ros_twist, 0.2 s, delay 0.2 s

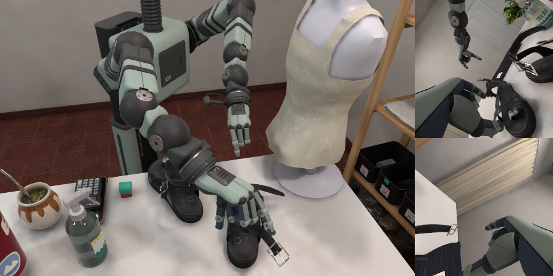R 674 -505 195, 40 -19 -90, 92 10 38, 60, tips 13 -10 103, 12 88 104, 6 36 62, -9 34 55. L 527 -256 123, 32 -31 -89, -44 79 -43, 32, tips 12 -9 105, 12 -70 105, 6 -36 62, -8 -34 55. Camera 820 -837 662, -44 66 -61, 84 55 -1

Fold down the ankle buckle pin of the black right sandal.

right_twist: {linear: {x: 0.000, y: 0.000, z: 0.000}, angular: {x: 0.00, y: 0.00, z: 0.00}}
right_gripper: {position: 0.060}
right_thumb: {thumb_x: 0.000, thumb_y: 0.000, thumb_z: 0.000}
right_index: {index_x: 0.000, index_y: 0.000, index_z: 0.000}
right_middle: {middle_x: 0.000, middle_y: 0.000, middle_z: 0.000}
right_ring: {ring_x: 0.000, ring_y: 0.000, ring_z: 0.000}
left_twist: {linear: {x: 0.000, y: 0.000, z: 0.000}, angular: {x: 0.00, y: 0.00, z: 0.00}}
left_gripper: {position: 0.056}
left_thumb: {thumb_x: 0.000, thumb_y: 0.031, thumb_z: -0.007}
left_index: {index_x: 0.000, index_y: -0.026, index_z: -0.005}
left_middle: {middle_x: 0.000, middle_y: 0.000, middle_z: 0.000}
left_ring: {ring_x: 0.000, ring_y: 0.000, ring_z: 0.000}
